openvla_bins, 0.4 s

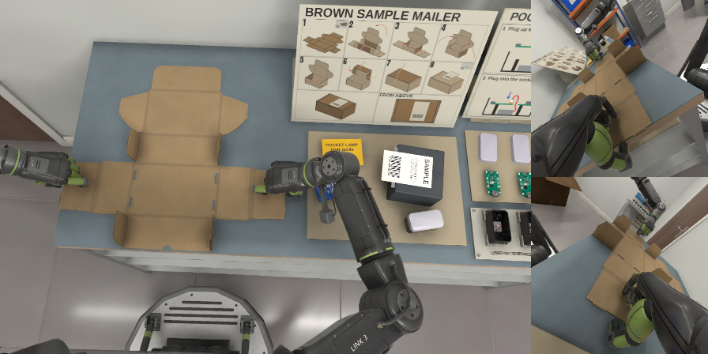R 28 43 1052, -11 29 95, -99 -8 -9, 29, tips 16 16 107, 16 77 108, 6 43 74, -10 40 66, -21 39 60. L -480 23 1057, 12 31 94, -99 0 13, 29, tips 16 -16 107, 16 -78 107, 6 -43 74, -10 -40 66, -22 -39 60. Base. Camera 1014, 0 -31 -95

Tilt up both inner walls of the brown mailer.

123 128 128 128 128 128 78 128 128 128 128 128 128 128 128 128 128 128 128 128 128 128 133 129 128 128 128 128 78 128 128 128 128 128 128 128 128 128 128 128 128 128 128 128 128 128 128
